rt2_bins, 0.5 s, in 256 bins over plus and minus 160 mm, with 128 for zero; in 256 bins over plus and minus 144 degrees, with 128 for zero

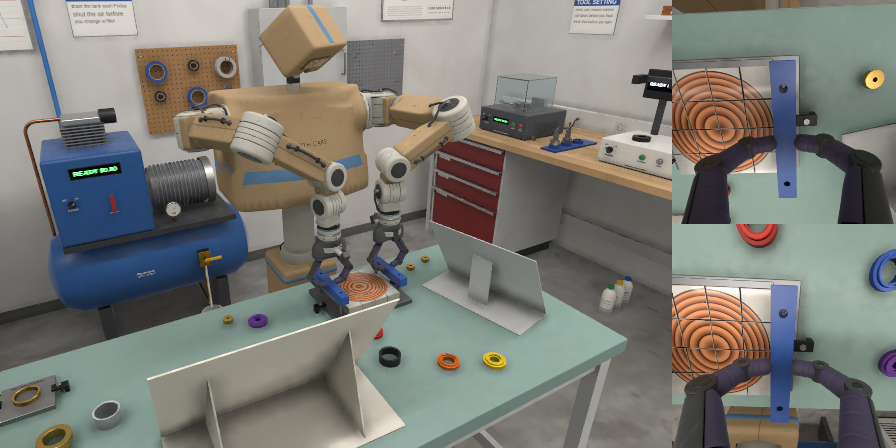R 299 -41 66, -1 0 -100, 2 -100 0, 17, tips 0 -20 130, 0 14 130. L 296 139 66, 0 -1 -100, -2 100 -1, 17, tips 0 19 130, 0 -15 130. Base. Camera 1250 -511 728, -81 42 -41, 46 89 -1

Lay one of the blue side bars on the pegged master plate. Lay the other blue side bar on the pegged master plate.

0 128 129 124 128 128 128 251 128 128 128 128 128 128 128 128 124 128 128 128 251 128 128 128 128 128 128 128 128 128
